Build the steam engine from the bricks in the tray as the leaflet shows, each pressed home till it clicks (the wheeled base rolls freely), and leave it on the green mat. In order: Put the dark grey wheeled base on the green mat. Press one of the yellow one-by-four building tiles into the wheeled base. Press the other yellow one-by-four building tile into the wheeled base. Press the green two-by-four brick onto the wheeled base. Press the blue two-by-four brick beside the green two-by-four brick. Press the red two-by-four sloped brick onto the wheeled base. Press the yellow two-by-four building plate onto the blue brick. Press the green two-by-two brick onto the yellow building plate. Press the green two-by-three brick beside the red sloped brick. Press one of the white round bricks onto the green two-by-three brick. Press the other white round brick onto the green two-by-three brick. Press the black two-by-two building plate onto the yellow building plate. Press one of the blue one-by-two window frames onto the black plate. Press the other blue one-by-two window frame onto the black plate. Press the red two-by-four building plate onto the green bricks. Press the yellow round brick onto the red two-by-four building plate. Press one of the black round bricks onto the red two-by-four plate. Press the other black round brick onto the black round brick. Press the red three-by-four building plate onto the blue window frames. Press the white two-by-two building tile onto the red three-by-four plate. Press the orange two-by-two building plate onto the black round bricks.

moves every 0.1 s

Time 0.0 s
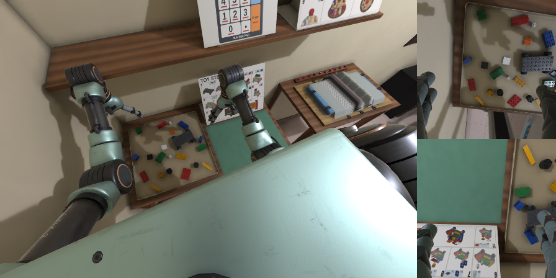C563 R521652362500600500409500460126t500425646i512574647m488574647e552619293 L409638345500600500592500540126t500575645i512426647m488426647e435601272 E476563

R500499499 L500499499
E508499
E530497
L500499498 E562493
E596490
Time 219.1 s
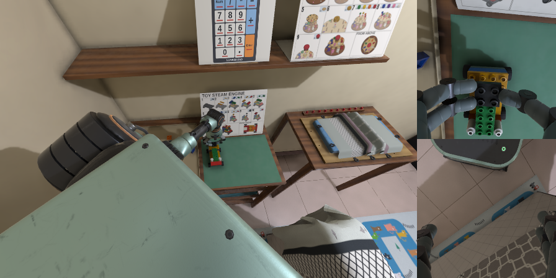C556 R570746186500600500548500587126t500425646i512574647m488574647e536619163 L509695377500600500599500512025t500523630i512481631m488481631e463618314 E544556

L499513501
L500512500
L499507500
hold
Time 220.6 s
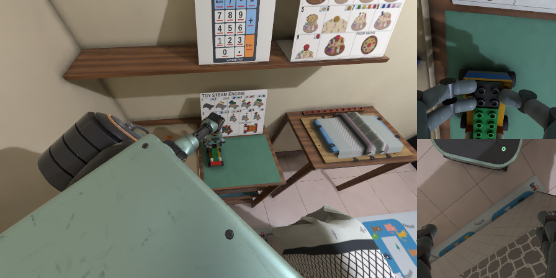C556 R570746186500600500548500587126t500425646i512574647m488574647e536619163 L509701377499600500599501513025t500523630i512481630m488481631e467618315 E544556

L499504498
L499505498
L499506499
L499507499
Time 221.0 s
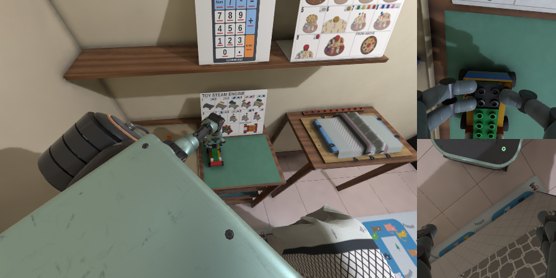C556 R570746186500600500548500587126t500425646i512574647m488574647e536619163 L509701378499600500599501513026t500523629i512481630m488481630e467618316 E544556

hold
hold
hold
L499502499
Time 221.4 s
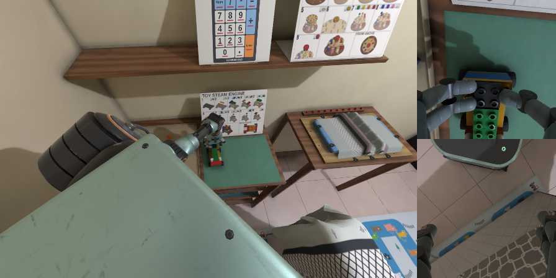C556 R570746186500600500548500587126t500425646i512574647m488574647e536619164 L509701378499600500599501512026t500523629i512481630m488481630e467618316 E544556

L499499500500500500500
L499497501
L499496500
hold
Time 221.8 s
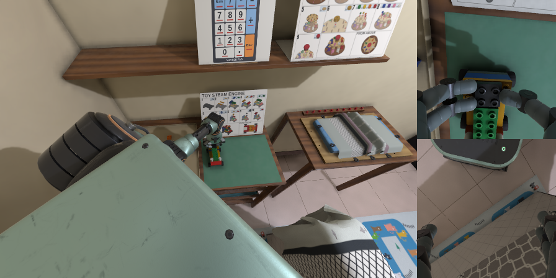C556 R570745186500600500548500587126t500425646i512574647m488574647e536619162 L509700377499600500599501512025t500524630i512481630m488481630e466618314 E544556

hold
hold
hold
L499500500500500497500
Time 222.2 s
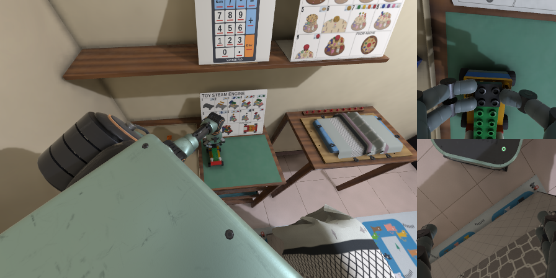C556 R570746186500600500548500587126t500425646i512574647m488574647e536619163 L509700377499600500599501512025t500524630i512481630m488482630e466618315 E544556

L498500500501500494500
L498501499501500495500
L499502498
L500502499
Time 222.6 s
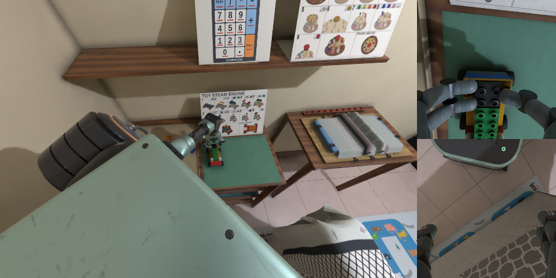C556 R570745186500600500548500587126t500425646i512574647m488574647e536619163 L509701377505600501599495512025t500524630i512481630m488482630e463619314 E544556

L500502500
L500503499
L500504499
L500506499
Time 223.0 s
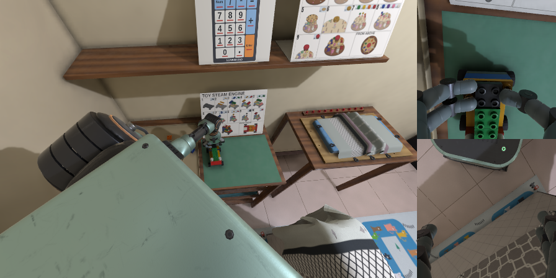C556 R570746186500600500548500587126t500425646i512574647m488574647e536619163 L509701378505600501599495512025t500524630i512481630m488481630e464618315 E544556

L500506499
hold
Lt500491496m500506498
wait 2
L500502499t500495498i500503499m500503499
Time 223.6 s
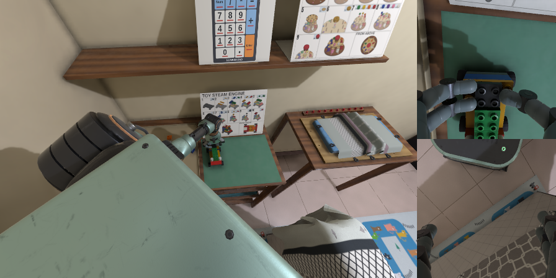C556 R570746186500600500548500587126t500425646i512574647m488574647e536619163 L509702378505600501599495512025t500523630i512481630m488481630e464618315 E544556

L499499499500500500500t500501500i500501500m500501500
L499499500t500502500i500499500m500499500
Lt500503500i500497500m500497500
Lt500504500i500495500m500495500
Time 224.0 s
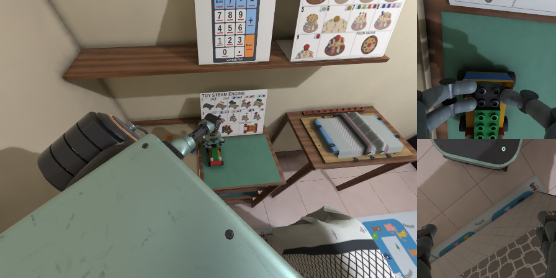C556 R570745186500600500548500587126t500425646i512574647m488574647e536619163 L508701378505600501599495512027t500525630i512481630m488481629e463618314 E544556

L499498499t500504500i500494501m500493501
Lt500502500i500494501m500493501
Lm500496501
Lt500499500i500498500
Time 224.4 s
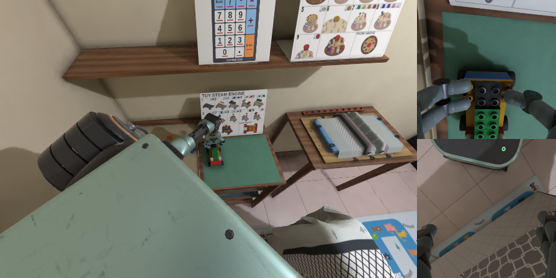C556 R570746186500600500548500587126t500425646i512574647m488574647e536619163 L508701378505600501599495512038t500528630i512474631m488474630e463618314 E544556

L500498499
L502493499500500502500i500499500
L504488500499499504500
L504489501499499504500
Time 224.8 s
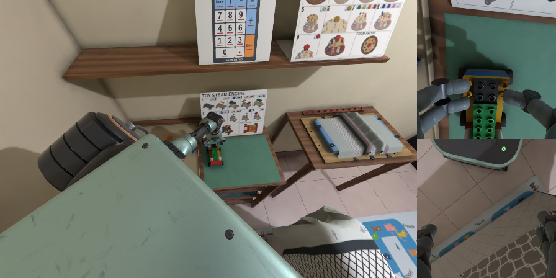C556 R570745186500600500548500587126t500425646i512574647m488574647e536619163 L509698378501600501599499513037t500527630i512473631m488473631e465618314 E544556

L501495500
hold
hold
hold
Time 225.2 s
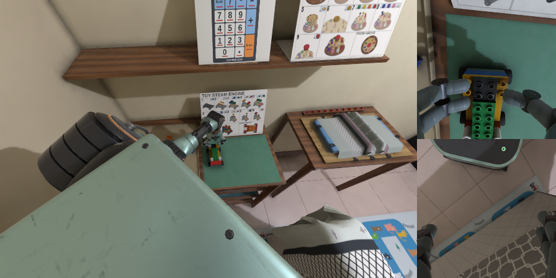C556 R570746186500600500548500587126t500425646i512574647m488574647e536619163 L509698378500600500599500513037t500527630i512473631m488473631e466618315 E544556

hold
Lt500495500i500505500m500505500
hold
Li500505500m500505500
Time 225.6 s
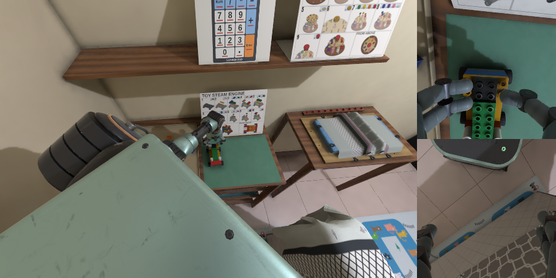C556 R570746186500600500548500587126t500425646i512574647m488574647e536619163 L509698378500600500599500513029t500523630i512477631m488477631e466618315 E544556

Lt500498500i500505500m500505500
Lt500498500i500505500m500505500
Lt500498500i500505500m500505500
Lt500497500i500505500m500505500
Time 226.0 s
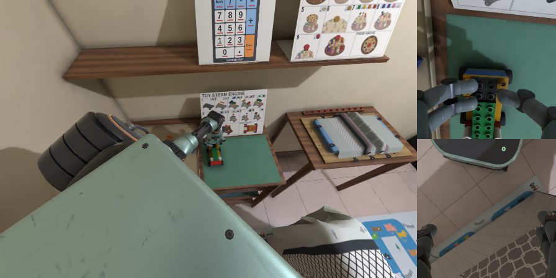C556 R570746186500600500548500587126t500425646i512574647m488574647e536619163 L509698378500600500599500513021t500521630i512483631m488483631e466618315 E544556

Lt500496500i500505500m500505500
Lt500496500i500505500m500505500
Lt500496500i500505500m500505500
Lt500496500i500504500m500504500
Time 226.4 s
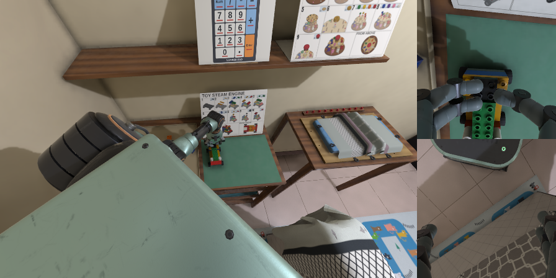C556 R570746186500600500548500587126t500425646i512574647m488574647e536619163 L509698378500600500599500513011t500516630i512489631m488489631e466618315 E544556

Lt500496499
Lt500495499
Lt500499499i500501500m500501500
Lt500496497i500504498m500504498
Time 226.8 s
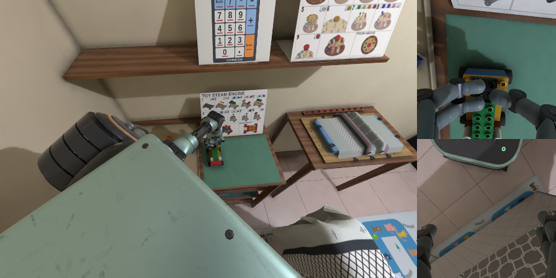C556 R570746186500600500548500587126t500425646i512574647m488574647e536619163 L509698378500600500599500513005t500512629i512490630m488491631e466618315 E544556

Lt500499500i500501500m500501500
L500501499t500496499i500503499m500503499
L499504500t500500502i500498501m500498501
L499506500
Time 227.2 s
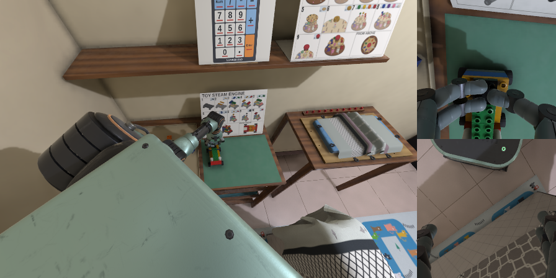C556 R570746186500600500548500587126t500425646i512574647m488574647e536619163 L509699378500600500599500513001t500510629i512492630m488492630e466618315 E544556

L499506500500501500500t500501501
L500505500
L500506499
L500508498t500501501
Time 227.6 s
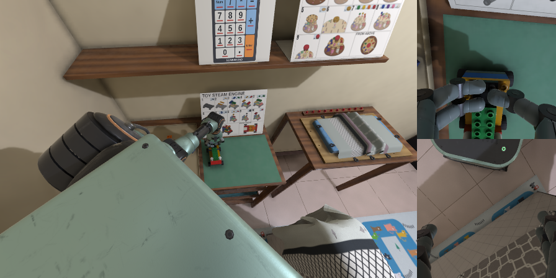C556 R570746186500600500548500587126t500425646i512574647m488574647e536619163 L510700379500600501599500512002t500510628i512491630m488491629e467617316 E544556

L499509498
L499510498t500502502m500499502
Li500499502m500498503
L499507498m500498503
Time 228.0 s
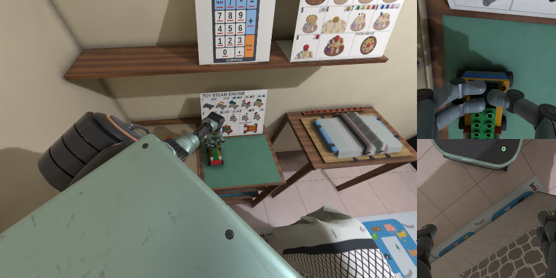C556 R570746187500600500548500587126t500425646i512574647m488574647e537619164 L510701380500600501599500512001t500509628i512491629m488492629e468617317 E544556

L499503498t500500501i500500501m500500502
L499498498t500498499i500502500m500501500
L499492499t500497498i500503499m500502499
L499489499t500497499i500502499m500502500
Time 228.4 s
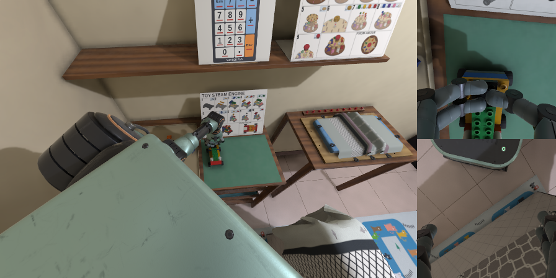C556 R570745186500600500548500587126t500425646i512574647m488574647e536619162 L509699378500600500599500512000t500507627i512493629m488493629e466618315 E544556

Lt500503502i500498501m500498501
Li500497502m500497502
Lt500503502
Lm500499501
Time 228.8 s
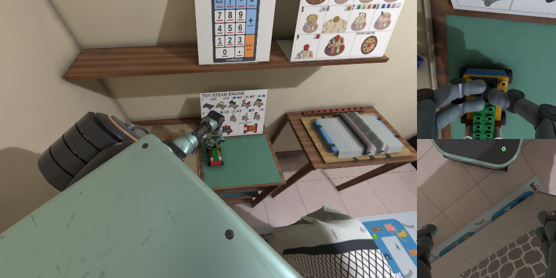C556 R570746186500600500548500587126t500425646i512574647m488574647e536619163 L509698378500600500599500512003t500510629i512491630m488491630e466618315 E544556

hold
L499492499
L499482499
L499482499
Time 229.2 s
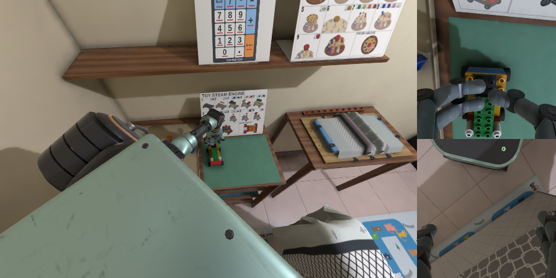C556 R570745186500600500548500587126t500425646i512574647m488574647e536619163 L509693378500600500599500512003t500511629i512491631m488490631e464618315 E544556

hold
hold
hold
L500499499
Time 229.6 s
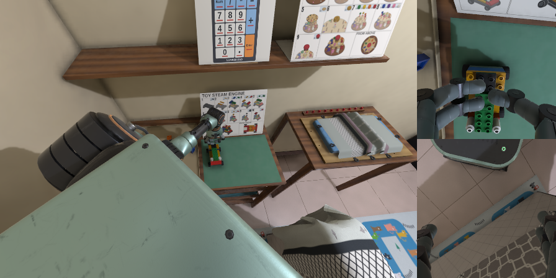C556 R570746186500600500548500587126t500425646i512574647m488574647e536619163 L509693378500600500599500512003t500511629i512491631m488490631e464618315 E544556

Lt500504504i500496504m500496504
Lt500520515i500480514m500480514
Lt500541519i500456518m500456518
Lt500552512i500449512m500449512
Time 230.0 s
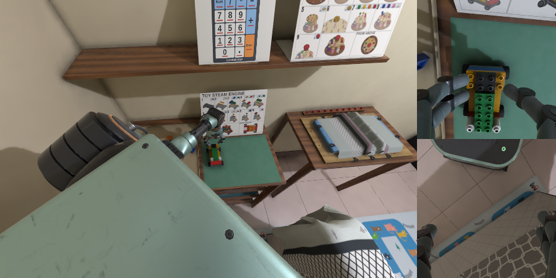C556 R570746186500600500548500587126t500425646i512574647m488574647e536619163 L509692378500600500599500512063t500540648i512460649m488460649e464618315 E544556

Lt500541502i500457502m500457502
Lt500524497i500476497m500476497
Lt500512497i500489497m500489497
hold
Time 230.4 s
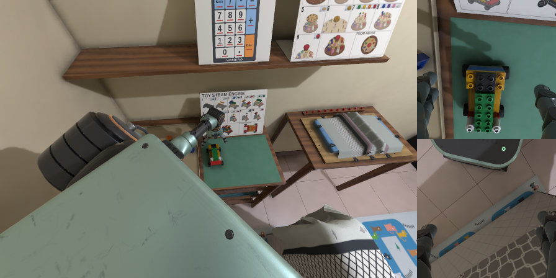C556 R570746186500600500548500587126t500425646i512574647m488574647e536619163 L509693378500600500599500512126t500573647i512428647m488428647e464618315 E544556

Lt500500499i500500499m500500499
L490499499500499500500t500490500i500509500m500509500
L478499498500498500500t500489500i500511500m500512500
L459499497501496501500t500489499i500511499m500511499
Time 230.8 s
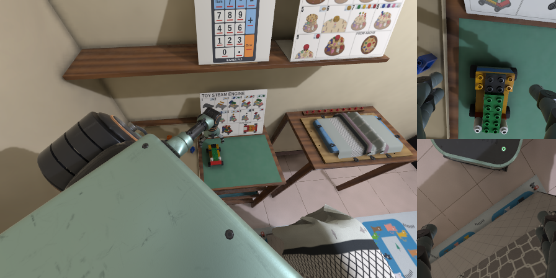C556 R569746186500600500548500587126t500425646i512574647m488574647e536619163 L503692378500600500599500514111t500564646i512437647m488437647e460618314 E544556

L445499496501494501500t500492499i500510499m500510499
L435499496501492501500t500494500i500511500m500511500
L433499496501490501500t500495500i500512500m500512500
L432500495501489501500t500494500i500512500m500513500
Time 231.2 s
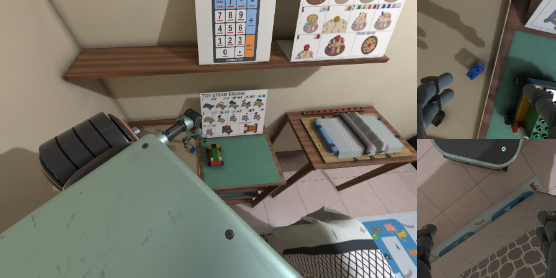C556 R570745186500600500548500587126t500425646i512574647m488574647e537619163 L478692376498600502596502526089t500556646i512451647m488451647e438615312 E544556

L434500495502489501500t500493500i500512500m500512500
L434499495502488501500t500492500i500512500m500512500
L434499495502487501500t500491500i500512500m500512500
L435499496502487501500t500491500i500512500m500511500
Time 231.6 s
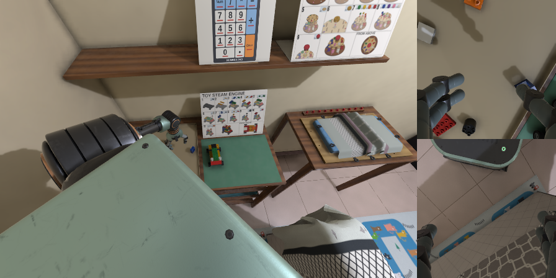C556 R570745186500600500548500587126t500425646i512574647m488574647e537619163 L451693375496600504590502543064t500546646i512465647m488465647e415602312 E544556

L434500496502487502500t500491500i500505500m500505500
L434500496502487502500t500491500i500504500m500504500
L435500495502488501500t500488500
L434500495502488501500t500497499i500504499m500504499
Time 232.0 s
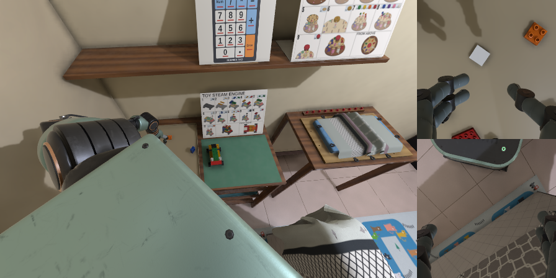C556 R570745186500600500548500587126t500425646i512574647m488574647e537619163 L424693373493600506581502558047t500534646i512470647m488470647e402585315 E544556

L434500495502488501500t500499500i500501500m500501500
L435501495502489501500t500496500i500502500m500502500
L434502495503489501500t500485497i500509498m500508498
L437503496503491501500t500496500i500499500m500499500
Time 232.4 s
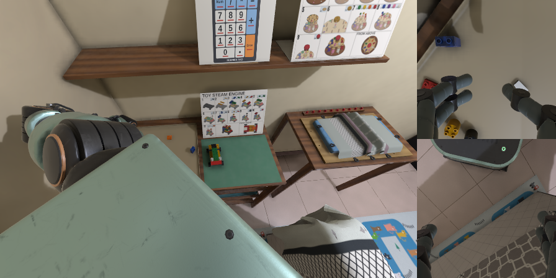C556 R570745186500600500548500587126t500425646i512574647m488574647e537619163 L400694372491599508572501569039t500529645i512474646m488474646e397575316 E544556

L438504496502492501500i500497501
L451505496501494501500
L463507496501496501500
L479506497
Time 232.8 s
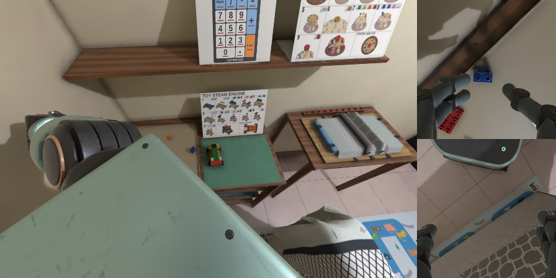C556 R570745186501600500548500587126t500425646i512574647m488574647e537619163 L378697370490599509565500576042t500530646i512471647m488471646e397580313 E544556

L492502499500499500500
hold
hold
hold
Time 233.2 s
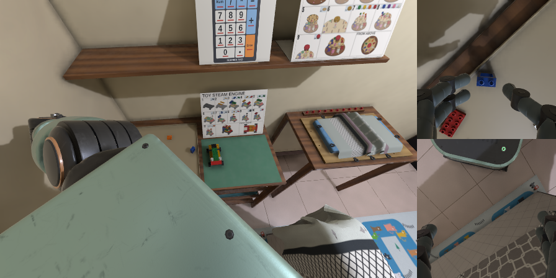C556 R570745186501600500548500587126t500425646i512574647m488574647e537619163 L377697370490599509565500576042t500530646i512471647m488471646e398581313 E544556

L501499499
hold
L502499499
hold
hold
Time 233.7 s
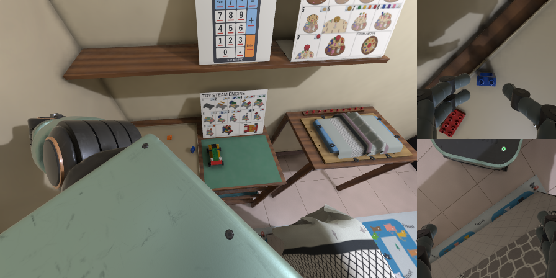C556 R570745186501600500548500587126t500425646i512574647m488574647e537619163 L377697370490599509565500576042t500530646i512471647m488471646e398581313 E544556

L500510500501501501500
L500521500501502501500
L501526499500501500500
L501522499
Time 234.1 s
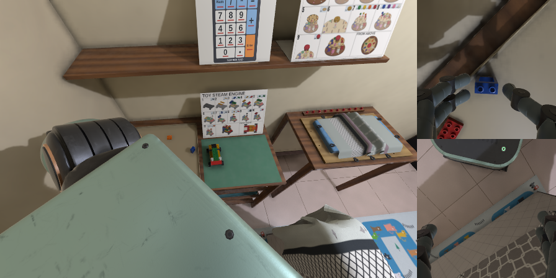C556 R570745186501600500548500587126t500425646i512574647m488574647e537619163 L377705371490599509566500575042t500530646i512471647m488471646e404590312 E544556

L502514499
hold
hold
hold
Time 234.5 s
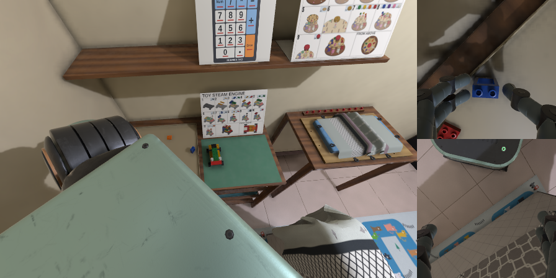C556 R570745186500600500548500587126t500425646i512574647m488574647e537619163 L377708370490599509566500575042t500530646i512471647m488471646e408595313 E544556

hold
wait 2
L500499500
hold
hold
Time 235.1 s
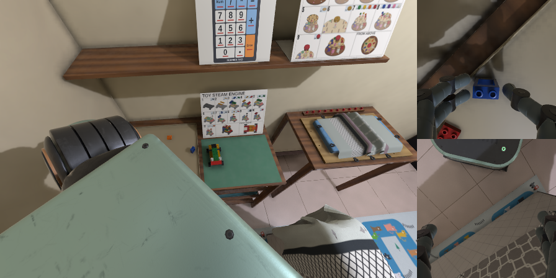C556 R570745186501600500548500587126t500425646i512574647m488574647e537619163 L377708370490599509566500575042t500530646i512471647m488471646e408595313 E544556

hold
Lt500491500i500509500m500508500
Lt500488500i500513500m500511500
Lt500488500i500513500m500512500
Lt500499499i500503499m500503500
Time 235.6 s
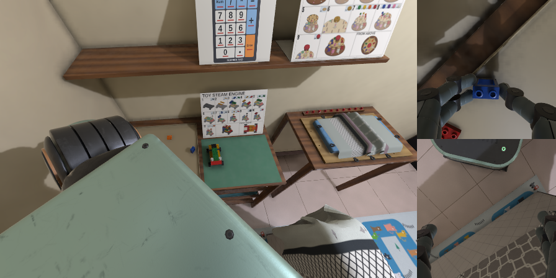C556 R570745186501600500548500587126t500425646i512574647m488574647e537619163 L377708370490599509566500575027t500522646i512479647m488477647e408595313 E544556

Lt500489496i500508497m500507498
Lt500479490i500515493m500514494
Lt500471486i500521491m500520492
Lt500473487i500519492m500521491
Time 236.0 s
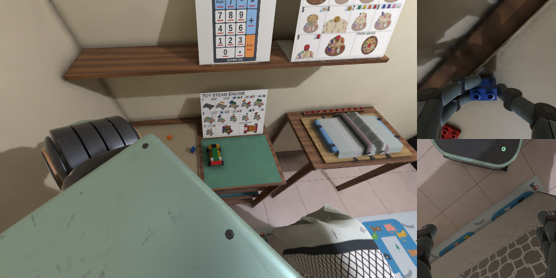C556 R570745186501600500548500587126t500425646i512574647m488574647e537619163 L377708371490599509566500575019t500518644i512489644m488476647e408595313 E544556

L501492500500501500500t500476489i500508497m500528489
L502482500500502500500t500479490i500500501m500532487
L511472501499506500500
L526469501498511500500
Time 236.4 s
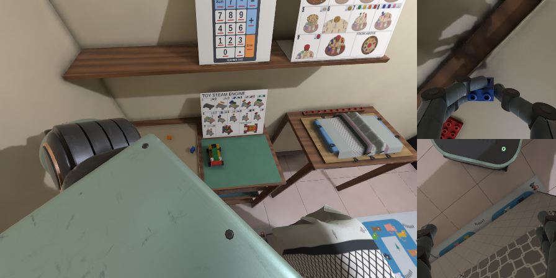C556 R570745186500600500548500587126t500425646i512574647m488574647e537619163 L377703371490599510568500574015t500515643i512493642m488474647e401587312 E544556

L541470501498516499500
L552475501498520499500
L556482501497522499500
L558486502497525499500
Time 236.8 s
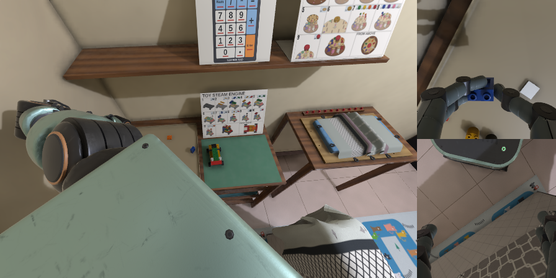C556 R570745186501600500548500587126t500425646i512574647m488574647e537619163 L397692371492599509585502552015t500515643i512492643m488474647e396571318 E544556

L557489503497526499500
L556491502497528499500i500500501m500533486
L555492502498528498500
L554493502498529498500
